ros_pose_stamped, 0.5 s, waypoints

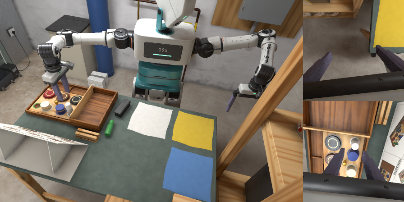R 385 -484 167, 0 0 -100, 99 -16 0, 52. L 346 447 152, 0 0 -100, -1 -100 0, 128. Base. Camera 1053 -18 898, -69 -1 -73, -9 99 7
right_pose: {position: {x: 0.3855, y: -0.4835, z: 0.1670}, orientation: {x: -0.762, y: -0.648, z: 0.000, w: 0.002}}
right_gripper: {position: 0.0516}
left_pose: {position: {x: 0.3455, y: 0.4473, z: 0.1520}, orientation: {x: -1.000, y: 0.006, z: 0.001, w: 0.001}}
left_gripper: {position: 0.1280}
base: {forward: 0.0000, left: 0.0000, turn_left: 0.000}

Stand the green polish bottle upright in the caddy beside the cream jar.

right_pose: {position: {x: 0.3904, y: -0.4791, z: 0.1668}, orientation: {x: -0.758, y: -0.652, z: 0.000, w: 0.002}}
left_pose: {position: {x: 0.3410, y: 0.4515, z: 0.1519}, orientation: {x: -1.000, y: -0.001, z: 0.000, w: 0.000}}
base: {forward: 0.0000, left: 0.0000, turn_left: 0.001}
